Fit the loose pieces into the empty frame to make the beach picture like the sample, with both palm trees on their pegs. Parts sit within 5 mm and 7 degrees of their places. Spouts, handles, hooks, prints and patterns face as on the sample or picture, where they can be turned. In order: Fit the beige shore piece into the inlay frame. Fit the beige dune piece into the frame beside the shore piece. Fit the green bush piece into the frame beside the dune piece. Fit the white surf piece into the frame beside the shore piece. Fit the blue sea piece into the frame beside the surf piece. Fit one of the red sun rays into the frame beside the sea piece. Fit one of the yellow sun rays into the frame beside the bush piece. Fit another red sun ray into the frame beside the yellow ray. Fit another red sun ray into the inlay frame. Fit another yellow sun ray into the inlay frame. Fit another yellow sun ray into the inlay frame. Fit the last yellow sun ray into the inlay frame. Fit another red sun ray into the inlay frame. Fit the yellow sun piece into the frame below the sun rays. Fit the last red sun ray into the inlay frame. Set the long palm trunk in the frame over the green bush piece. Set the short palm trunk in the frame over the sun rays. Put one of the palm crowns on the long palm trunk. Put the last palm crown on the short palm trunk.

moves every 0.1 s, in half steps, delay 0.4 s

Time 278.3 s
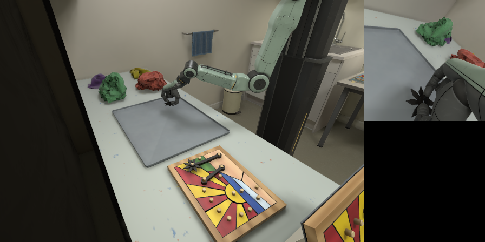C532 R481623502496600503421495561008t523537628i524573630m508554576r487552567e594582481

R525498400500504500500
R525498400
R527498401498502499500
R525500400499504497500
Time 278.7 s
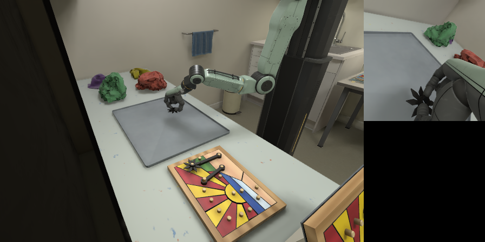C532 R487622479496600504423494563008t523537628i524573630m508554576r487552567e598582477

R525500400499504497500
R525500400
R526500398500502500500
R526500398500504500500
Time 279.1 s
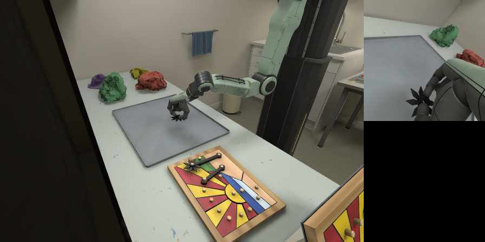C532 R493622457495600505425493566008t523537628i524573630m508554576r487552567e599582474

R525500400499504497500
R525500400499504497500
R525500400t500507498i501490495
R525502400498502499500
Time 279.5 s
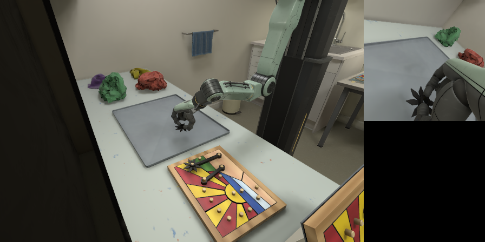C532 R499622435495600506427492568008t523537628i524573630m508554576r487552567e595581467

R525502400498504499500
R527500401499504497500
R527500401499504497500
R524502402
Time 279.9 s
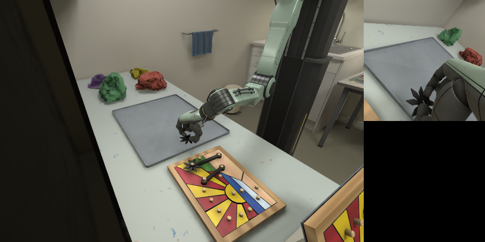C532 R505622412495600506429492570008t523537628i524573630m508554576r487552567e590578456

R525504404498502499500
R525504411498504499500
R521504420
R516506437
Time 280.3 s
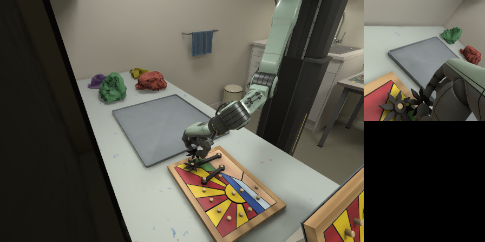C532 R511622390496600507431492572008t523537628i524573630m508554576r487552567e585572441

R512508455498502499500
R507508473
R504506484
hold
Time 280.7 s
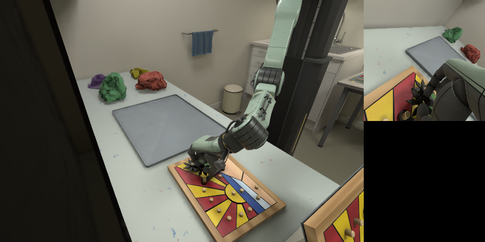C532 R516624371496600507432492573008t523537628i524573630m508554576r487552567e582563425

R501500498
hold
hold
R498502499500498500500
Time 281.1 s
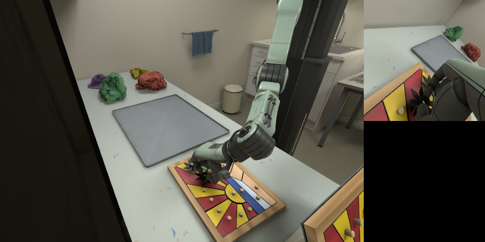C532 R518625365496600506433493574008t523537628i524573630m508554576r487552567e581557418

R498504499499496502500
R498504499
R499504502
R499502502499500502500
R500502500
hold
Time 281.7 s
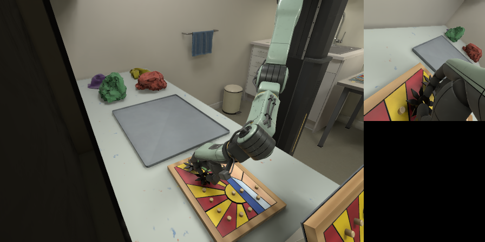C532 R518626365496600506432493573008t523537628i524573630m508554576r487552567e582557418

hold
hold
hold
R499500502
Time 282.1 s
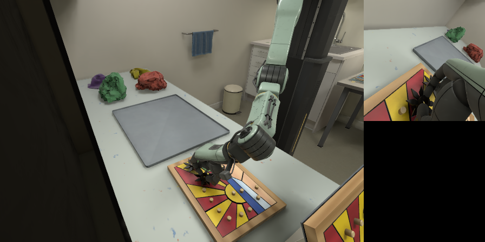C532 R517626365495600505432493573008t523537628i524573630m508554576r487552567e582558419

R501502503
R502506501
R500508500
R500506500
R500506500
R500506500
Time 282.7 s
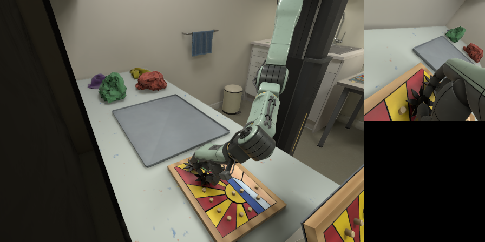C532 R518627365495600505432493573008t523537628i524573630m508554576r487552567e582558419

R500506500
R500506500
R500506500
R500504500
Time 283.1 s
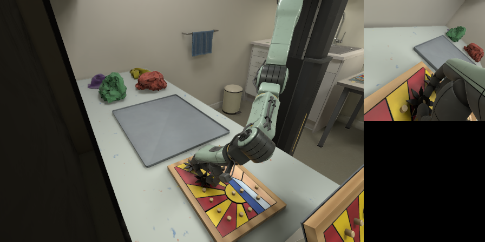C532 R518629365495600505432493573008t523537628i524573630m508554576r487552567e582558419

R500502500
hold
hold
R500500500t500503499i501495498
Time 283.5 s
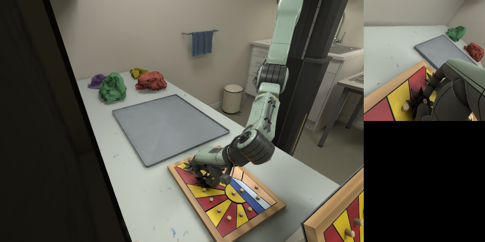C532 R518630365495600505432493573008t523537628i524573630m508554576r487552567e582557418

R500498500t501500500i500499500
R500498500502500501500t500499500i500501500
hold
Rt499499500i500501500
Rt500498500i500501500
Rt500494501i499505499m500500501r500500501
R500496500t500492500i499509499m500499506r500498505
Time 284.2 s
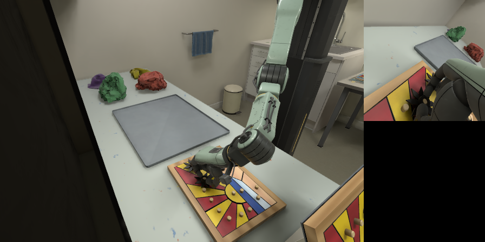C532 R518630365495600506432492573010t524536629i524574631m508554576r487552567e582557418

R500490500t499495500i499507500m500498509r500498506
R499486502m500498509r500499506
R500484500t499501500m500500507r500499507
R511478494500496500500m500501505r500499506
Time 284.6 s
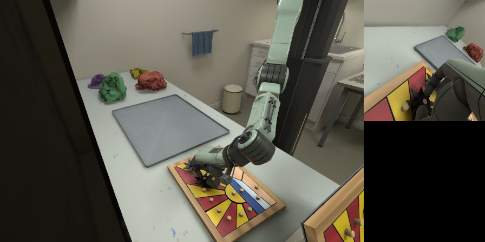C532 R518629365495600506432492573015t523532629i523578630m508554576r487552568e582557418

R523470486500490500500t500501500r500498505
R539462480500486500500r500499502
R552454470500480500500
R562450466500476500500
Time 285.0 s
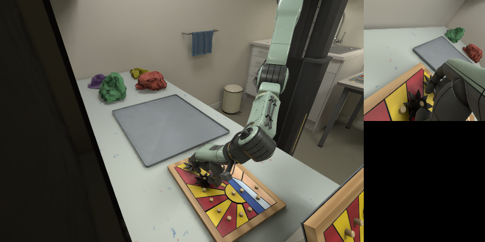C532 R518626365494600506432492572020t522528629i523583631m508552587r487550576e582558419

R568448462501474498500
R570452458501472498500
R571454456500472500500
R568458462500474500500
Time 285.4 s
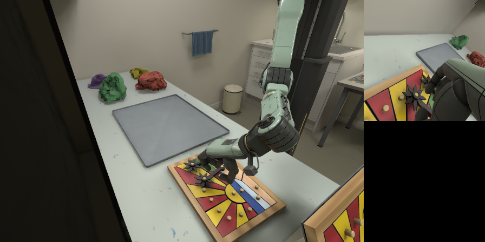C532 R527617359494600505423492563020t522529629i523583631m508553589r487548579e588561421

R562466466500476500500
R548474473500482500500
R535482480501486498500
R521490485501490498500
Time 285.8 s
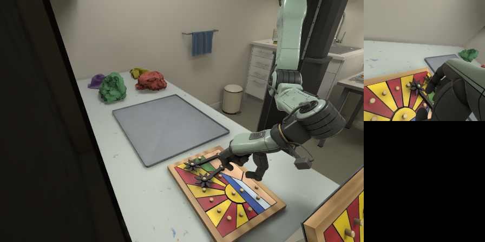C532 R543606350493600503411492545020t522529629i523583631m508553589r487548579e596563421

R512494492
R505496498498498499500
R501498498
R500500500500500500500
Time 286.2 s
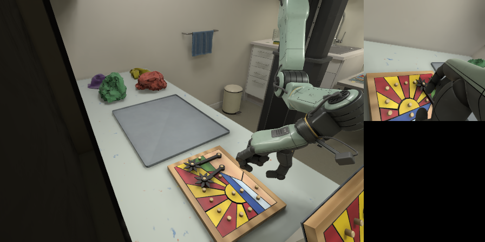C532 R553601344493600503406492533020t522529629i523583631m508553589r487548579e601564420

hold
hold
hold
hold
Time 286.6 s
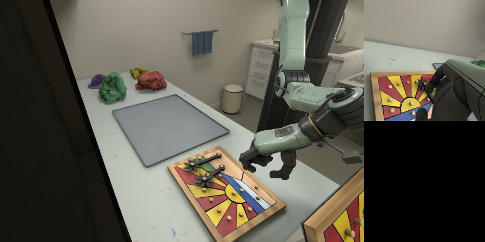C532 R554600344493600502405492531020t522529629i523583631m508553589r487548579e602564420

hold
hold
hold
hold
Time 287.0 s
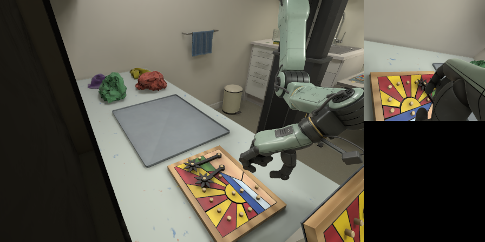C532 R554600344493600503405492531020t522529629i523583631m508553589r487548579e602564420

hold
hold
hold
hold
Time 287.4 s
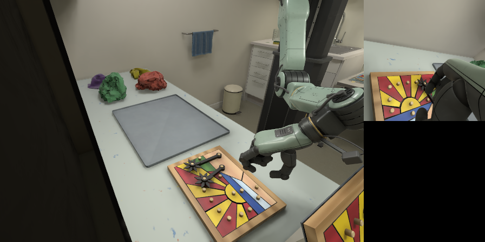C532 R554600344493600503405492531020t522529629i523583631m508553589r487548579e602564420

done
